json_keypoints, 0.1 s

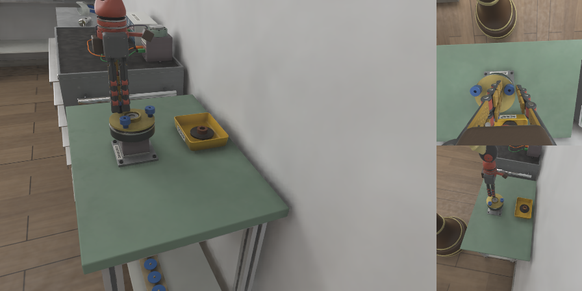R 598 280 138, 0 0 -100, -21 98 0, 33. Camera 662 -508 507, 22 81 -54, 97 -21 9
{"arm": {"points": [598.3, 280.0, 258.1, 603.5, 253.9, 138.1, 592.4, 305.7, 138.1]}}

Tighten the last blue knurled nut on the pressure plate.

{"arm": {"points": [598.5, 280.1, 258.1, 600.3, 270.2, 138.1, 596.1, 289.8, 138.1]}}
